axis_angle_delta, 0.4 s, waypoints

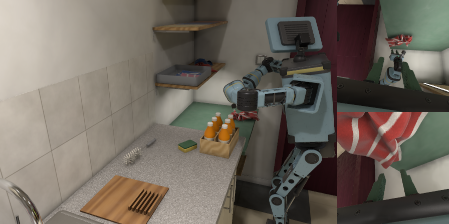R 358 -442 894, -25 -59 -77, 92 -38 0, 34. L 368 43 1088, -6 -79 -61, 98 -16 11, 40. Base. Camera 96 1740 1659, 39 -85 -36, -91 -41 -2

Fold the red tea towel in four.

right position: -0.6 -7.3 -5.2; rotation: 0.90 0.32 -0.31 6.3
left position: 0.0 0.0 0.0
base: 0.0 0.0 0.0
